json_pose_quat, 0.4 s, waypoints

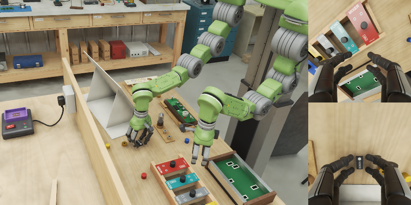R 604 19 16, 0 0 -100, 98 19 0, 27, tips 18 -21 147, 18 22 147, -18 22 147, -18 -21 147. L 477 286 125, 0 0 -100, -57 -82 0, 36, tips 18 26 147, 18 -26 146, -18 -26 146, -18 26 146. Base. Camera 987 873 837, -38 -75 -54, -91 41 8
{"right": {"position": [0.604, 0.019, 0.016], "rotation": [0.002, -0.637, -0.771, 0.002], "gripper": 0.027, "thumb": [0.018, -0.021, 0.147], "index": [0.018, 0.022, 0.147], "middle": [-0.018, 0.022, 0.147], "ring": [-0.018, -0.021, 0.147]}, "left": {"position": [0.477, 0.286, 0.125], "rotation": [0.000, 0.954, -0.300, 0.000], "gripper": 0.036, "thumb": [0.018, 0.026, 0.147], "index": [0.018, -0.026, 0.146], "middle": [-0.018, -0.026, 0.146], "ring": [-0.018, 0.026, 0.146]}, "base": [0.000, 0.000, 0.000]}

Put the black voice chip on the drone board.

{"right": {"position": [0.604, 0.020, 0.014], "rotation": [0.000, -0.637, -0.771, 0.000], "thumb": [0.018, -0.022, 0.147], "index": [0.018, 0.022, 0.146], "ring": [-0.018, -0.022, 0.147]}, "left": {"position": [0.477, 0.287, 0.125], "gripper": 0.037, "thumb": [0.018, 0.027, 0.147], "index": [0.018, -0.026, 0.147], "middle": [-0.018, -0.026, 0.147], "ring": [-0.018, 0.026, 0.147]}}
